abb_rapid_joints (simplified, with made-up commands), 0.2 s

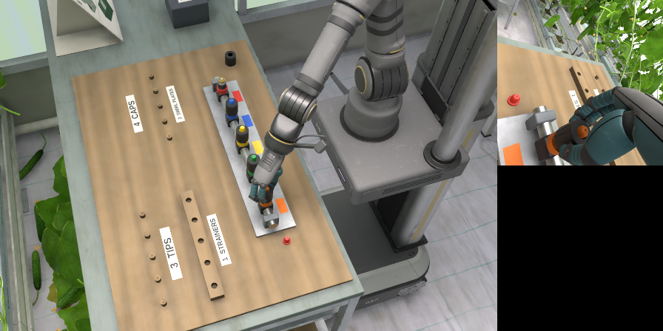R joints 93 14 118 136 -22 14 8, 394 165 96, 1 1 -100, 84 54 1, 23, tips 12 21 104, 21 56 105, 6 56 106. Torso joints 511. Base. Camera 626 767 1135, -17 -54 -82, -95 30 0
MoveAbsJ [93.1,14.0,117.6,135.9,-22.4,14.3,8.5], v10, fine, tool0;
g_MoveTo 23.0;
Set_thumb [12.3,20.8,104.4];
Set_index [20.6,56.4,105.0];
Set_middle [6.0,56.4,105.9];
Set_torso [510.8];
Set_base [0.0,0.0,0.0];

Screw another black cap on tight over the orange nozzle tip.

MoveAbsJ [117.6,7.7,148.2,136.5,-47.6,20.0,59.1], v800, fine, tool0;
g_MoveTo 8.2;
Set_thumb [14.0,35.4,100.6];
Set_index [19.0,48.0,102.5];
Set_middle [5.1,47.0,102.6];
Set_base [0.1,0.0,0.0];
